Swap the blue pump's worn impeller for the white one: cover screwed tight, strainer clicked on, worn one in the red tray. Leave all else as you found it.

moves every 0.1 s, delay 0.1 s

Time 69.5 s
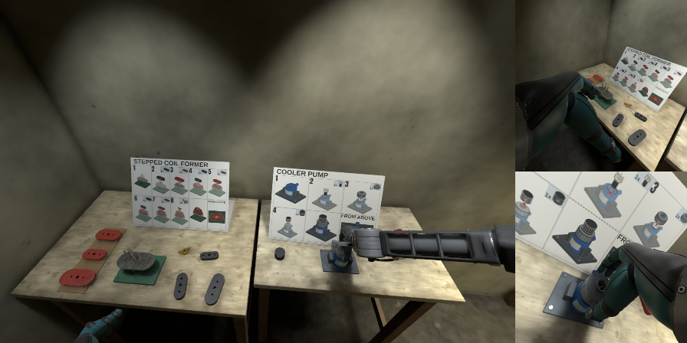C539 R577680364501600500516500599069t515505625i523589626m506589625r490540566e632578294 L447619282529578555586504449096t515512623i521394624m504394625r487393622e422641180

hold
hold
R500501501t500505500i500495500m500494500
R501502501t500511500i500489500m500488500
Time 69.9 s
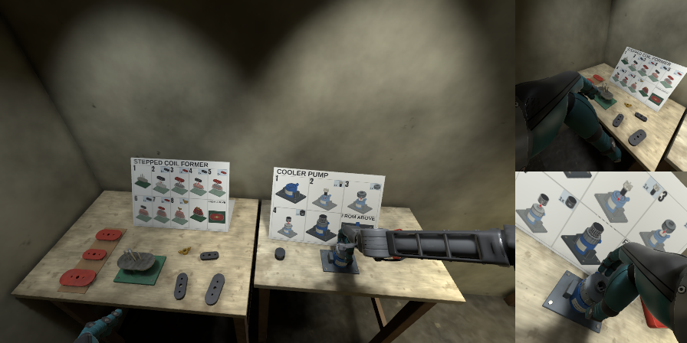C539 R577680364501600500507500600069t515505625i523589626m506588625r490540566e633576292 L447619282529578555586504449096t515512623i521394624m504394625r487393622e423641180

Rt500511500i500489500m500488500
Rt500510500i500489500m500488500
Rt500497500i500488500m500489500
R500500501500501500500t500511499i500495499m500496499r500500499
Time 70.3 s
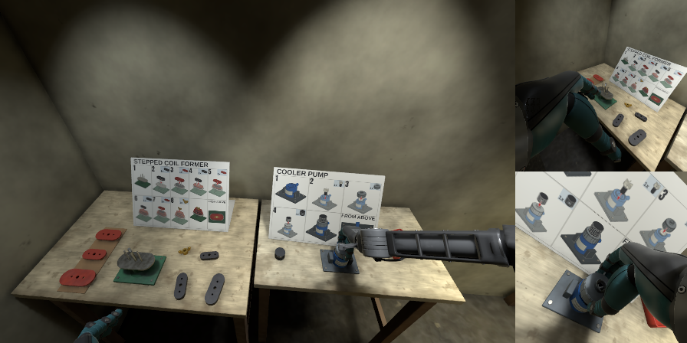C539 R577680364500600500508500600048t515513625i524577626m506576626r490540566e633577293 L447619282529578555586504449096t515512623i521394624m504394625r487393622e423641180

R499500499500510500500t502527495i499491498m500492497r500500497
R499501498500522501500t503539490i498487497m500488495
R499500500500537501500t504535490i498485496m500486494r500500497
R499500501500549500500t504537489i498480495m499480493r500500497
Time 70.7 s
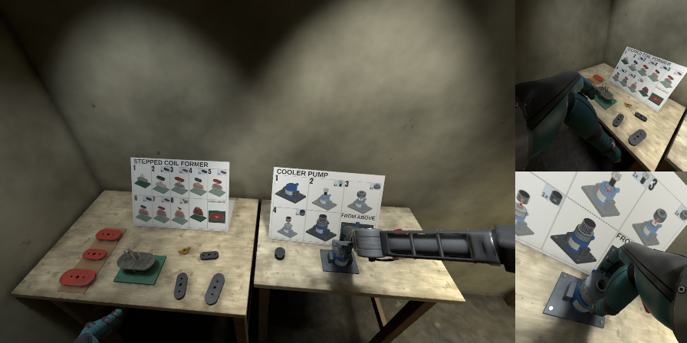C539 R577680364500600500530500595046t514515624i524576626m506575625r490540563e632578294 L447619282529578555586504449096t515512623i521394624m504394625r487393622e423641180

R498500501500554500500r500500497
R498500501500554500500t505538490m499481495r500500497e469518527
R497500502500554500500
R497499502500555499500t507538489r500501497
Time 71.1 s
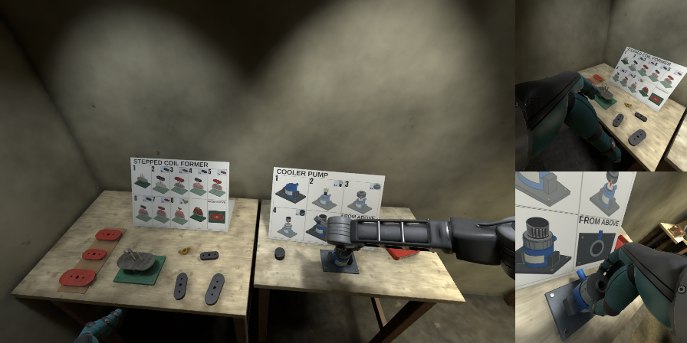C539 R577680364499600500589501545045t513514624i524575625m505575625r490540559e622586304 L447619282529578555586504449096t515512623i521394624m504394625r487393622e423641180

R497500502500555500500
R497500503500554500500
R497499504500554500500t508538489m501481493r500501499
R498499504501555500500
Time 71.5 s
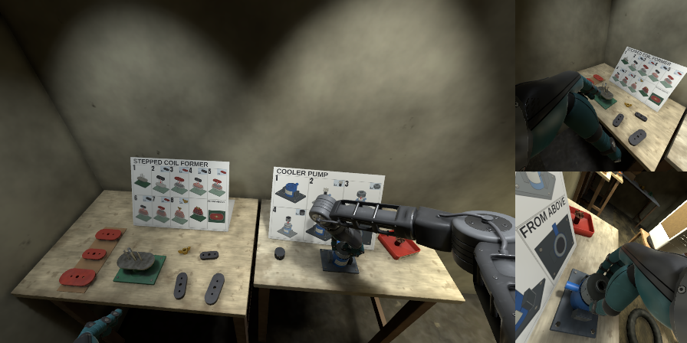C539 R577680363500600500594499465045t513515624i524576625m505575626r490541557e609593312 L447619282529578555586504449096t515512623i521394624m504394625r487393622e422641180

R498499505501555501500
R499499506501555501500r500502499
R500499506501555500500
R500499506501554500500
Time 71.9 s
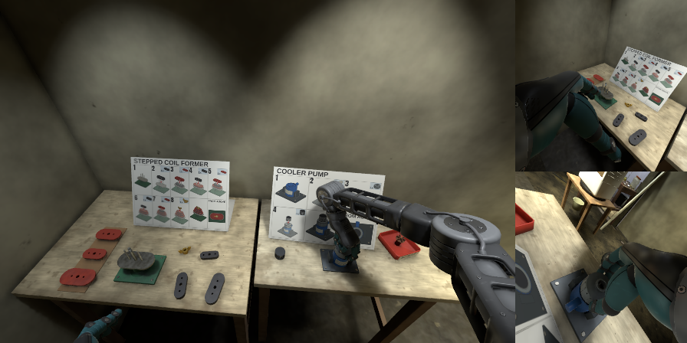C539 R576680364501600499538499408045t514516624i524577625m506576625r490543556e602597314 L447619282529578555586504449096t515512623i521394624m504394625r487393622e423641180

R501499505501554501500t506536490i497478495m499479493
R503499505502555501500
R503499505501555500500
R503498504501555500500
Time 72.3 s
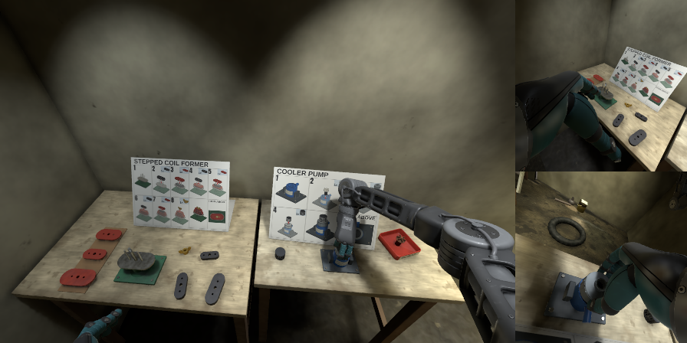C539 R576681364500600500459500409045t517516624i523578625m505575625r490544555e606598312 L447619282529578555586504449096t515512623i521394624m504394625r487393622e423641180

R503498504501555500500
R504498503501554501500t501536490
R503498503501545501500
R503498503501535500500
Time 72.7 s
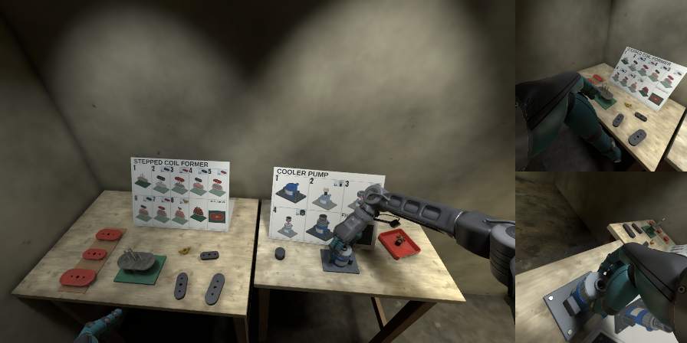C539 R577681364500600499406500465045t515516624i524577626m505575625r490544555e621591304 L447619282529578555586504449096t515512623i521394624m504394625r487393622e423641180

R502498504502527500500
R502498504502522500500t508537489
R502498504501518500500
R502497505501515500500t513537489m500480493
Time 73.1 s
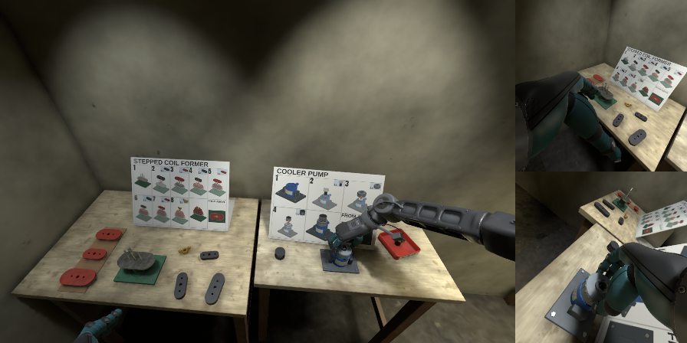C539 R577681364500600499400500500044t508516624i525575625m506575625r490544555e628583299 L447619282529578555586504449096t515512623i521394624m504394625r487393622e423641180

Rt517537489
R503497506502505500500
Rt520537489
Rt521537489
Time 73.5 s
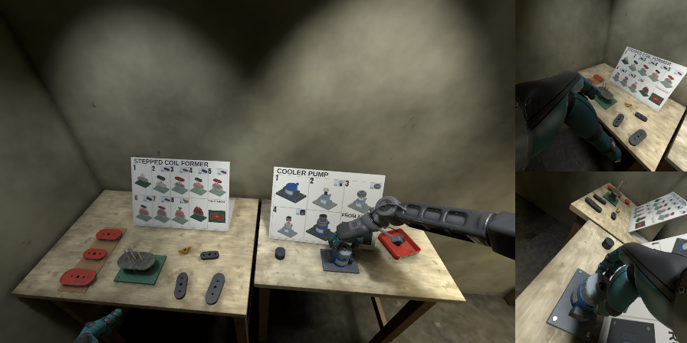C539 R577681364500600499400500508044t506516624i526575625m507575625r490544555e629581298 L447619282529578555586504449096t515512623i521394624m504394625r487393622e423641180

Rt515529494i496485497m499484495
Rt506510500i498495500m500495499
R502496505t499499500i500501500m500501500
Rt499497500i500503500m500503500
Rt499495499i500504499m500505500
Rt504486499i499514499m500515499r500498504
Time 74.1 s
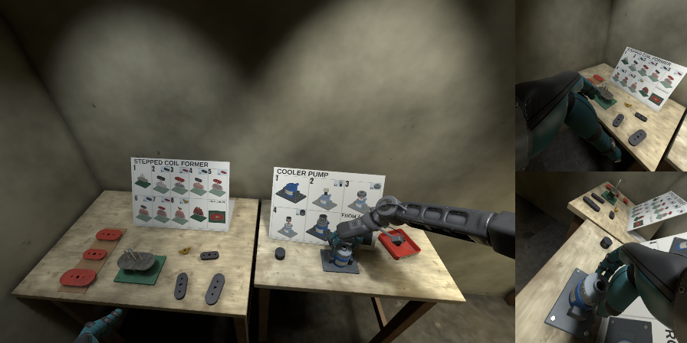C539 R577680365500600500400500509048t506514624i526578626m507577626r490544555e629581297 L447619282529578555586504449096t515512623i521394624m504394625r487393622e423641180

Rt507490500i499515499m499511500r500499505
Rt507495501i498508500r500499505
R501499500t505500501i498500500r500499505
R501493500i499497501r500499505
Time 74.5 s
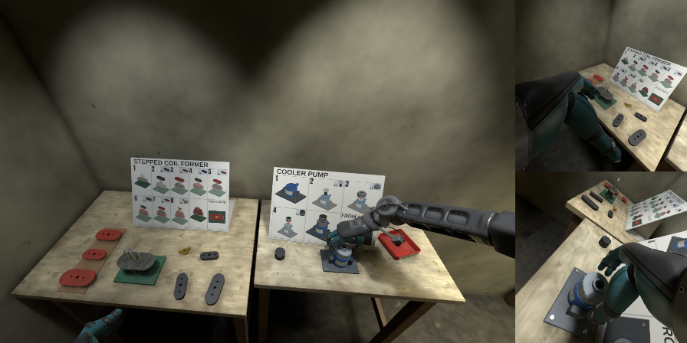C539 R577680365500600500401500510073t512503624i525593625m507590625r490542560e629581297 L447619282529578555586504449096t515512623i521394624m504394625r487393622e423641180

R499485500r500499504
R492476500502497501500i500499500
R483473499505494501500r500499501
R470482499509489502500
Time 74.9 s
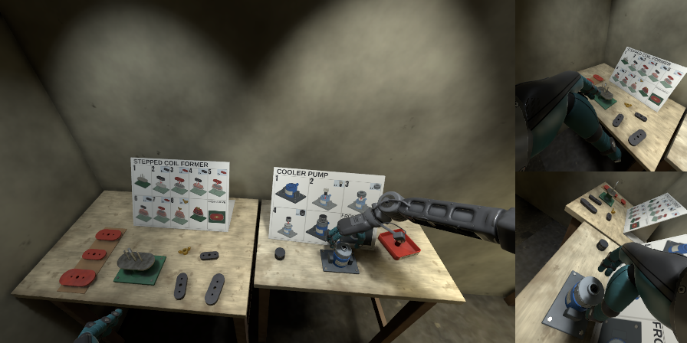C539 R576674365500600502400499509071t514504624i524590626m506590626r490541565e630577296 L447619282529578555586504449096t515512623i521394624m504394625r487393622e423641180

R457493499513485503500
R451499499515483504500
R451501499516482504500
R452501500516482504500
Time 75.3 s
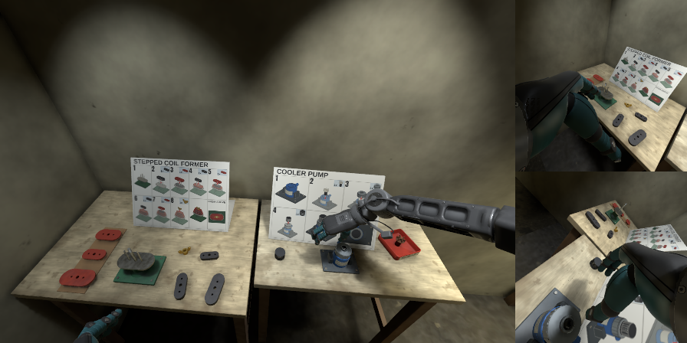C539 R559669365493598519401496488071t514504624i524589625m506590626r490540566e630579297 L447619282529578555586504449096t515512623i521394624m504394625r487393622e423641180

R452501500516483504500
R452503499516483504500
R454505500515483503500
R460512500513485503500
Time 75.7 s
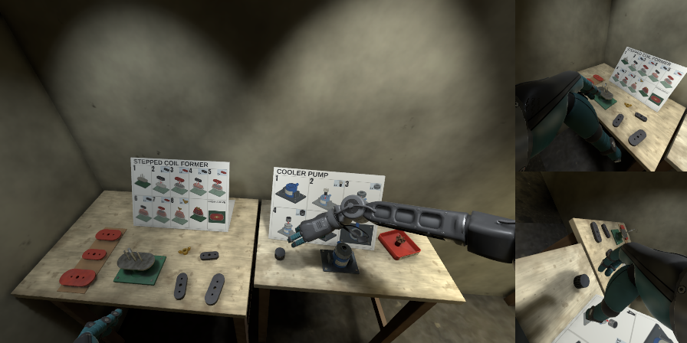C539 R537669366480590539408496461071t514504624i524589625m506590626r490540566e625586301 L447619282529578555586504449096t515512623i521394624m504394625r487393622e423641180

R468521501511488503500e482521510
R481530500507493502500
R492532500
R499529499
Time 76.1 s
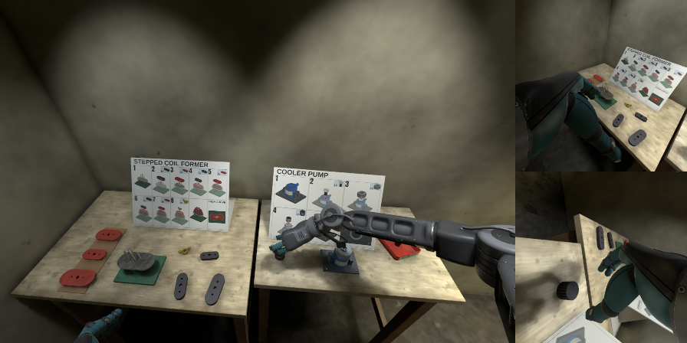C539 R523677366468582548417500445071t514504624i524589625m506590626r490540566e617596305 L447619282529578555586504449096t515512623i521394624m504394625r487393622e423641180

R501520500
R501510501
hold
hold
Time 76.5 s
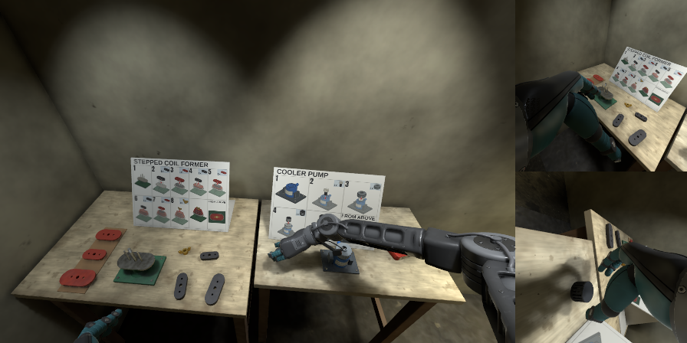C539 R522686366468582548417500445071t514504624i524589625m506590626r490540566e614601306 L447619282529578555586504449096t515512623i521394624m504394625r487393622e423641180

hold
R500504501t501505500i500495500m500495500
R499509502
R498511503t500505500i500495500m500495500
R498510503t500504500i500495500m500495500
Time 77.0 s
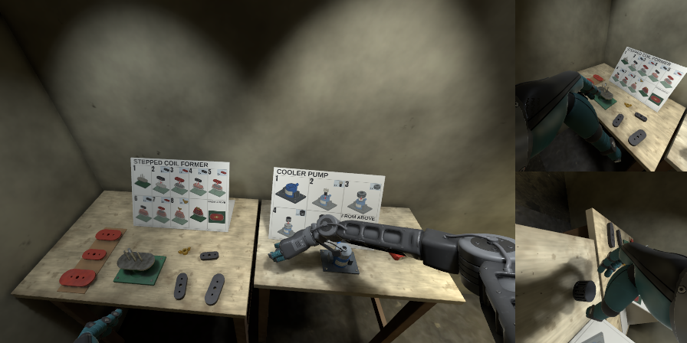C539 R522688366468582548417500445063t515507624i524586625m506586626r490540566e613603306 L447619282529578555586504449096t515512623i521394624m504394625r487393622e423641180

R499509503t500504500i500495500m500495500
R499509502t500504500i500495500m500495500
R499509502t500504500i500495500m500495500
R499507502t500504500i500495500m500495500
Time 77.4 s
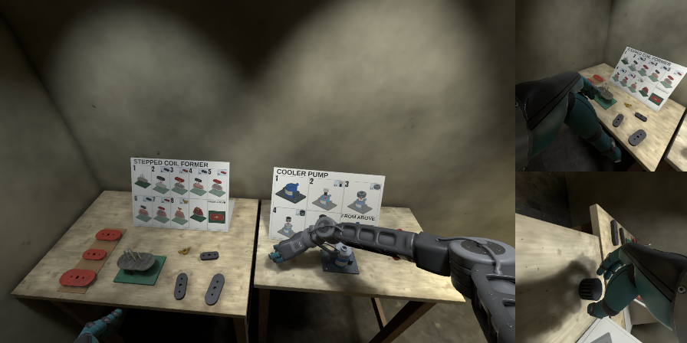C539 R522693368468582548417500445053t515512624i524580625m506580626r490540566e611606306 L447619282529578555586504449096t515512623i521394624m504394625r487393622e423641180

R499506502t500504500i500495500m500494500
R499505501t500504500i500495500m500494500
Rt500504500i500495500m500494500
R500501500t500504500i500495500m500494500
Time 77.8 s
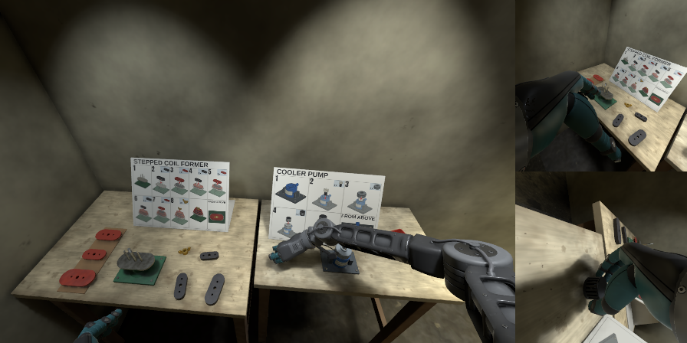C539 R521695368468582548417500445041t515517624i524573625m506573626r490540566e609608306 L447619282529578555586504449096t515512623i521394624m504394625r487393622e423641180

Rt500504500i500495500m500494500
Rt500499500i500499500m500494500
R500499500t501507499i499497499m500497498
R501492500t502519496i499493498m500494497r500500498
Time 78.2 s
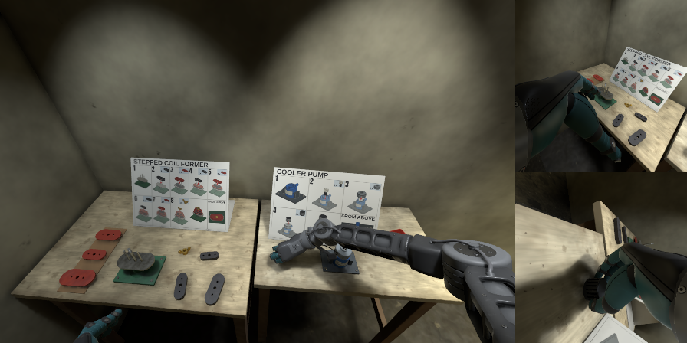C539 R521696368468582548417500445035t515518625i524569626m506567626r490540566e609608306 L447619282529578555586504449096t515512623i521394624m504394625r487393622e423641180

R500482500t502529492i498488496m500490495r500500497
R500473500t502528492i498487496m499488495r500500497
R500467500i498485496m499487495r500500497
R503464500r500500497
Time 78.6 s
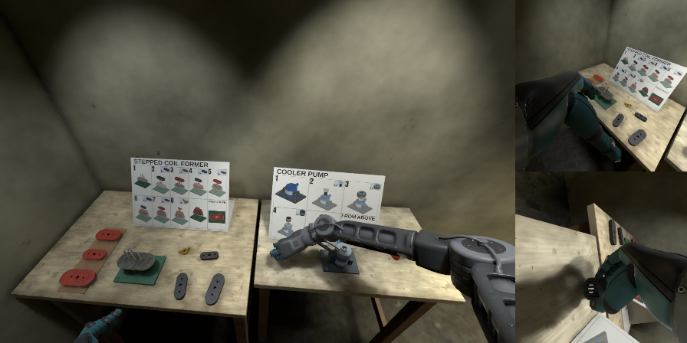C539 R521689368468582548417500445031t515521624i523569625m506567625r490540563e612604306 L447619282529578555586504449096t515512623i521394624m504394625r487393622e423641180

R507464500499501500500r500500497
R516467499498504499500t502527492r500500497
R527471498497506499500
R538481497495508499500r500501498
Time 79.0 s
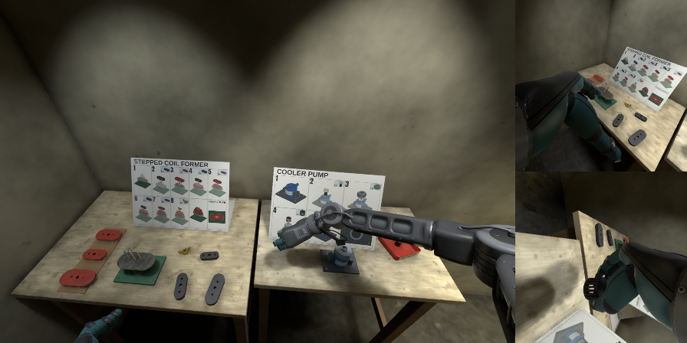C539 R525673368470583548415500447031t515521624i523568625m506567625r490540559e618594305 L447619282529578555586504449096t515512623i521394624m504394625r487393622e423641180

R546491497494510498500
R549497497494511498500
R550499497494512498500r500501499
R551499497494512498500
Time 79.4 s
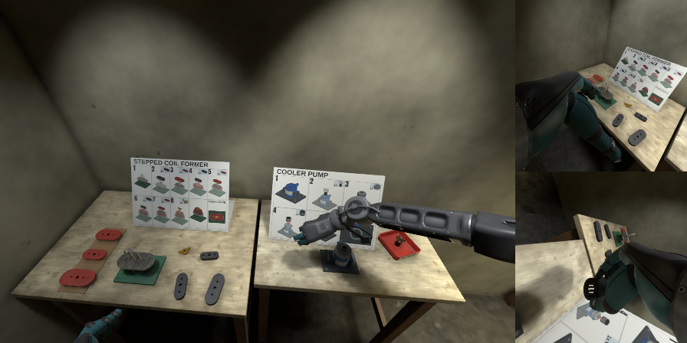C539 R544668367479587545408499460031t515521624i523568625m506567625r490541557e628582299 L447619282529578555586504449096t515512623i521394624m504394625r487393622e423641180

R551499497494511498500
R548499497495510498500r499501499
R544501497495510498500
R531504498496507498500
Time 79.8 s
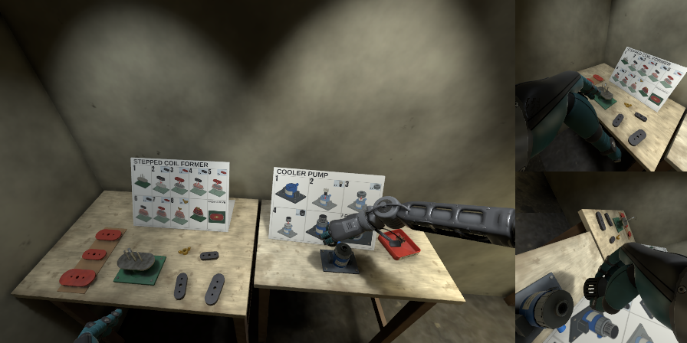C539 R567668365489591540403499476031t515521624i523568625m506567625r490542556e633571292 L447619282529578555586504449096t515512623i521394624m504394625r487393622e423641180

R517506499498504499500
R507505500
hold
hold
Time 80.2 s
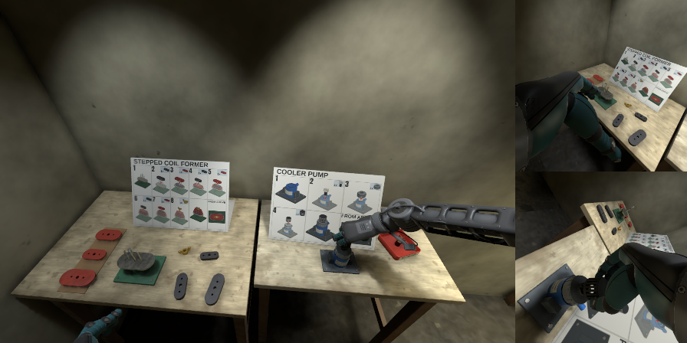C539 R576670365494593537401500484031t515521624i523568625m506567625r489543556e634569290 L447619282529578555586504449096t515512623i521394624m504394625r487393622e423641180

hold
R500504499498500499500
R500507499
R500506500498501499500
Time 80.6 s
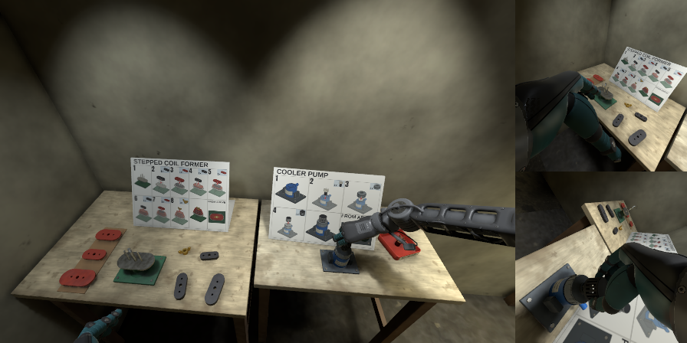C539 R576671365494593536401500484031t515521624i523568625m506567625r489543556e634569291 L447619282529578555586504449096t515512623i521394624m504394625r487393622e423641180

R501503500
R501501498500500500500
R501501497501500500500
R500501497504500501500
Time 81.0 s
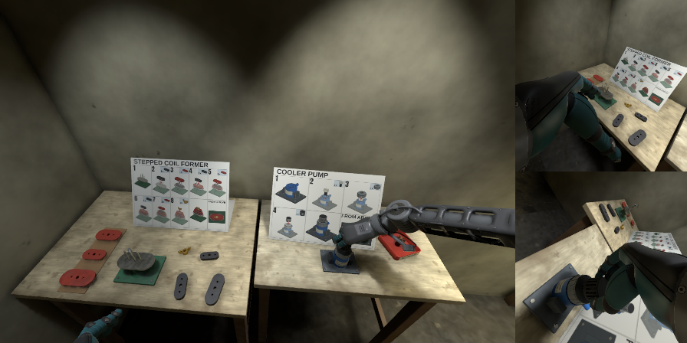C539 R577673364495594535401501484031t515521624i523568625m506567625r489543556e634570291 L447619282529578555586504449096t515512623i521394624m504394625r487393622e423641180

R500502497508500501500
R501503496510500501500
R501503497510500501500
R501502498507500501500
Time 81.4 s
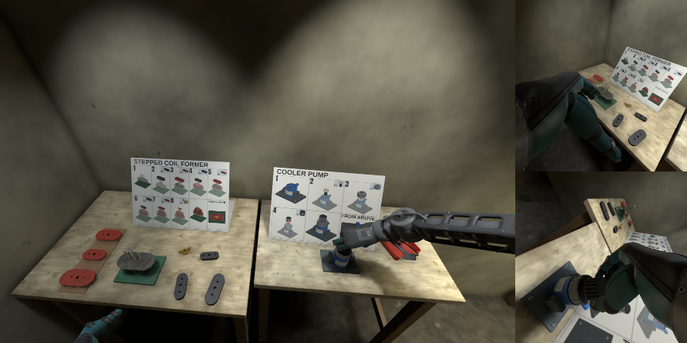C539 R576673363494589546401501485031t515521624i523568625m506567625r489543556e635569289 L447619282529578555586504449096t515512623i521394624m504394625r487393622e423641180

R501502499504500501500
hold
R501501500
hold
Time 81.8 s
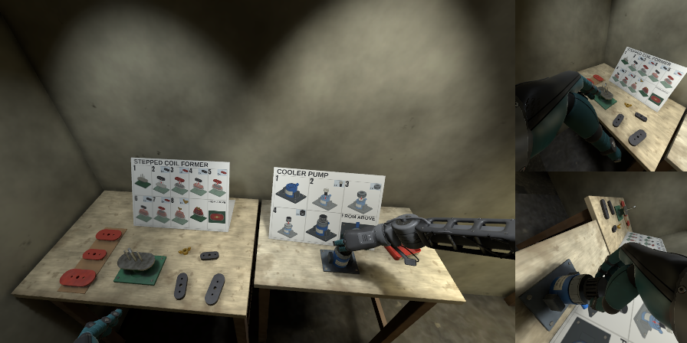C539 R576674363492586550401500485031t515521624i523569625m506567625r489543556e636569288 L447619282529578555586504449096t515512623i521394624m504394625r487393622e423641180

hold
R501504500
R502507500
R502509499501500501500
R503512499501500502500
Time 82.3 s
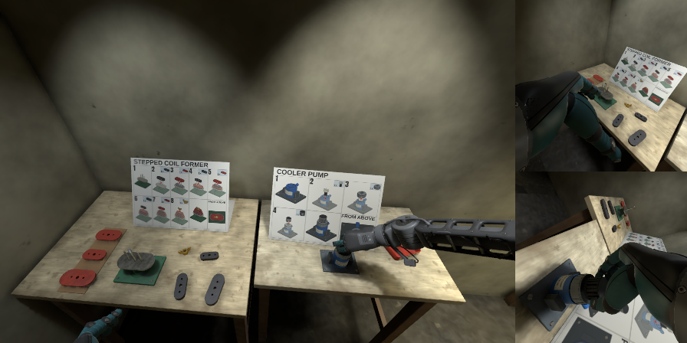C539 R576675363492586551401500484031t514522624i523569625m506567625r489543556e636570288 L447619282529578555586504449096t515512623i521394624m504394625r487393622e423641180

R503512499501500502500
R504511499502500502500
R504511498502500503500
R504510498501500503500
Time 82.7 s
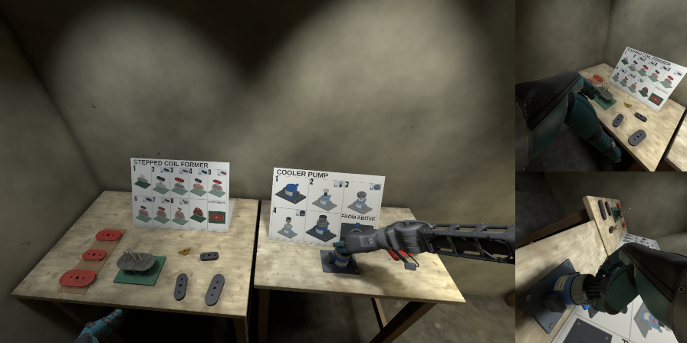C539 R576675363488583554401495484031t512522623i523569625m505567625r489543556e636571287 L447619282529578555586504449096t515512623i521394624m504394625r487393622e423641180

R503506499499500499500
R501501500497500494500
R500498501496500493500
R500496501497500495500
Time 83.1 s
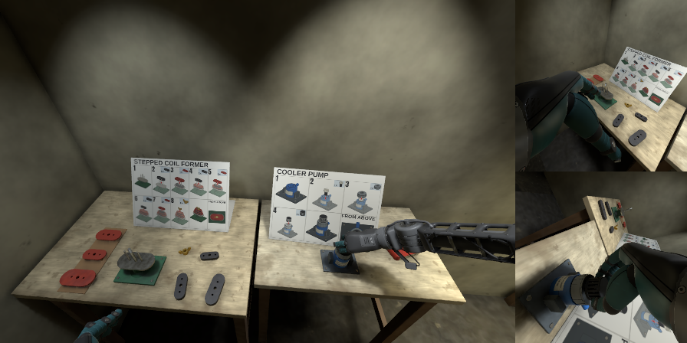C539 R577675363490585552401498484031t513522624i523569625m506568625r489543556e637571287 L447619282529578555586504449096t515512623i521394624m504394625r487393622e423641180

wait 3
R501497500t502527492i499486496
hold
hold
R501498500t500514497i499493498m500493498
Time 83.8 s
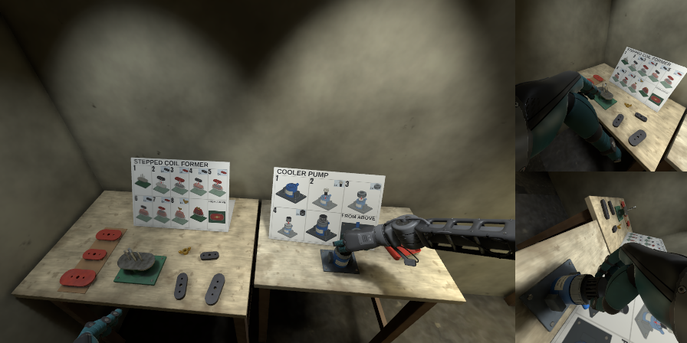C539 R576674363492586550401500484032t514521624i524569625m506567625r489543556e636569288 L447619282529578555586504449096t515512623i521394624m504394625r487393622e423641180

R501499500t499500500i499500500m500499500
Rt500498500i500502500m500502500
Rt500496500i500504500m500504500
Rt501491500i500510500m500512500r500499502
R501498500t501484500i499520499m500521499r500499505
R500491498t501488500i500515500m500517499r501499505
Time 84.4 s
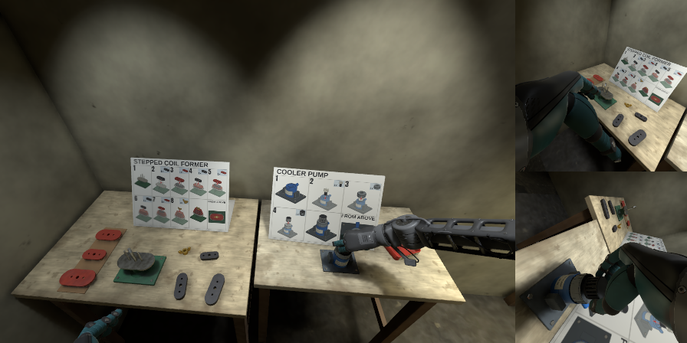C539 R577674363493586551401501485043t514516624i524575625m506574626r489542556e636569288 L447619282529578555586504449096t515512623i521394624m504394625r487393622e423641180

R500483494m500508500r501499506
R500475489i500501500r500499505e507482484
R499469483r500499504e508477479
R498467475
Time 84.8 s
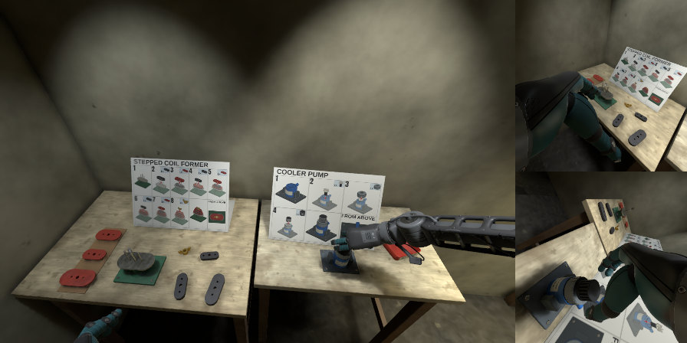C539 R577667361493586551401501485070t515504624i524590625m506590625r490541564e638564284 L447619282529578555586504449096t515512623i521394624m504394625r487393622e423641180

R497468468
R496470466
R496472469
R497479477
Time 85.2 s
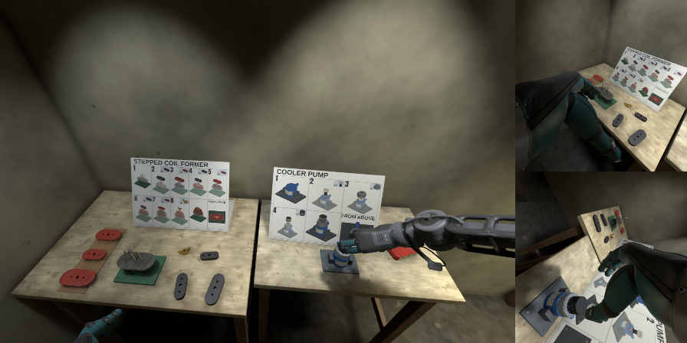C539 R576653348493586551401501485070t515504624i524590625m506589626r490540566e640551272 L447619282529578555586504449096t515512623i521394624m504394625r487393622e423641180

R498487485
R499494493
hold
hold
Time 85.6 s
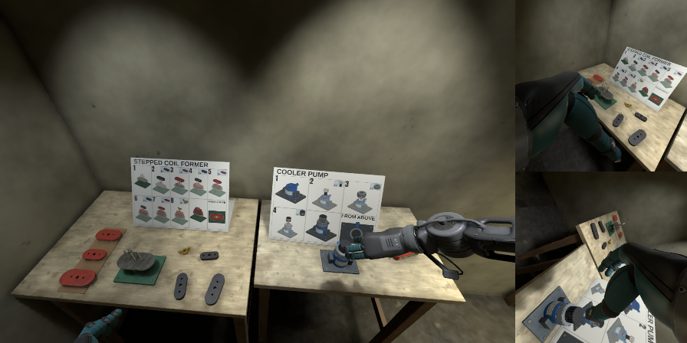C539 R575646340493586551401501485070t515504624i524590625m506589626r490540566e640545265 L447619282529578555586504449096t515512623i521394624m504394625r487393622e423641180

hold
hold
hold
hold
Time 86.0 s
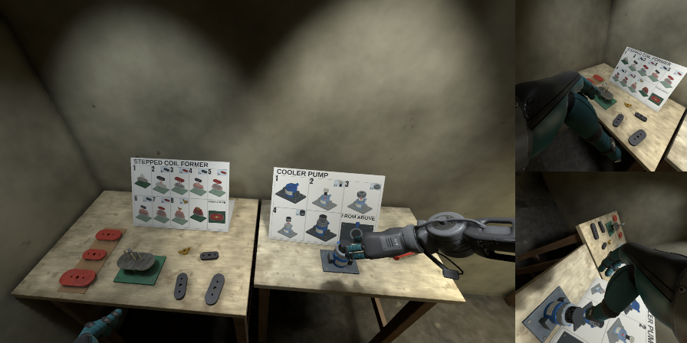C539 R575646341493586551401501484070t515504624i524590625m506589626r490540566e640545265 L447619282529578555586504449096t515512623i521394624m504394625r487393622e423641180

hold
hold
hold
